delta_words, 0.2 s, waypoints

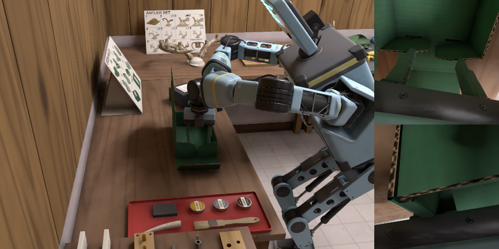R 8 768 1402, -50 86 -3, 5 -1 -100, 10. L 49 704 1153, 0 100 1, 100 0 -6, 64. Base. Camera 791, 0 49 87, 100 -1 0

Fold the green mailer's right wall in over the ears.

R left 3 down 11 away 1 tipaway 1 cw 1 close 2 L left 1 up 20 near 27 tipaway 2 cw 17 tipleft 2 close 16 B499500500
